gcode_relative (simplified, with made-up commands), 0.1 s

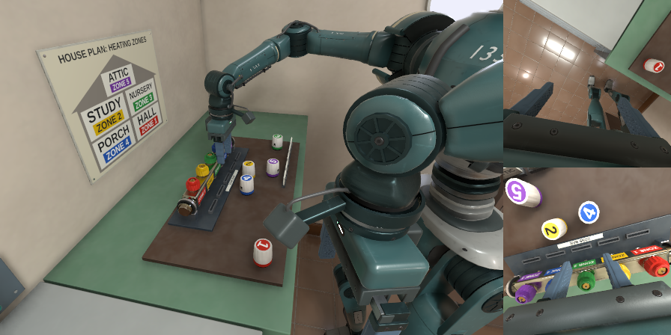R 521 -249 126, 0 -1 -100, 30 95 -1, 54. L 370 270 236, 0 0 -100, 0 -100 0, 110. Base. Camera 488 437 520, -6 -84 -54, -100 7 0

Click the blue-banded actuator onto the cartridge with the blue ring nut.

T1 G91 G1 X-8.8 Y5.8 Z-3.0 A0.2 B0.2 C9.1 S53.6
